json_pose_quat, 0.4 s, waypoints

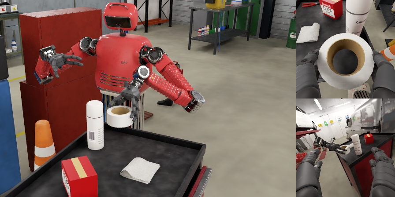R 423 -84 273, 37 92 -10, 88 -39 -28, 126, tips 18 -74 147, 18 74 147, -18 74 147, -18 -74 147. L 498 282 119, 74 -5 -67, -7 -100 -1, 119, tips 18 68 148, 18 -67 147, -18 -67 147, -18 68 147. Camera 1801 1059 816, -83 -41 -38, -45 89 3
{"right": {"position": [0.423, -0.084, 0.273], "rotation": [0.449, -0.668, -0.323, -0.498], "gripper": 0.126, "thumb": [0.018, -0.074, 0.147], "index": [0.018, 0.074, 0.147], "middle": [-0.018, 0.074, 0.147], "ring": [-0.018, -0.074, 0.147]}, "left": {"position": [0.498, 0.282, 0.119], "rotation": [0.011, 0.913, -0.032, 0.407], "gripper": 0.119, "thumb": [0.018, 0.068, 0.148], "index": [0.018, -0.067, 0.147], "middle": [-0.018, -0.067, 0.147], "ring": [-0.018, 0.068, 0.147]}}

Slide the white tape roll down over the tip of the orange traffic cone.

{"left": {"position": [0.512, 0.130, 0.115], "rotation": [0.101, 0.883, -0.235, 0.394], "gripper": 0.105, "thumb": [0.018, 0.062, 0.149], "index": [0.018, -0.053, 0.150], "middle": [-0.018, -0.053, 0.150], "ring": [-0.018, 0.052, 0.150]}}
